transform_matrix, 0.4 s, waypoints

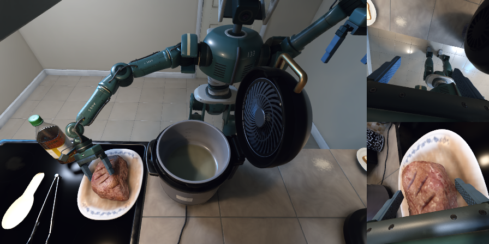R 545 -571 981, 58 43 -69, 1 -85 -53, 110. L 386 229 1436, 0 0 -100, 0 -100 0, 110. Camera 855 -252 1684, -65 3 -76, 0 100 3
right matrix: 0.818 0.005 0.575 0.545 -0.300 -0.850 0.434 -0.571 0.491 -0.527 -0.693 0.981; gripper: 0.110
left matrix: 1.000 0.000 0.000 0.386 0.000 -1.000 0.000 0.229 0.000 0.000 -1.000 1.436; gripper: 0.110

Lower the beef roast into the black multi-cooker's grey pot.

right matrix: 0.848 -0.001 0.530 0.545 -0.269 -0.862 0.430 -0.563 0.456 -0.507 -0.731 0.973
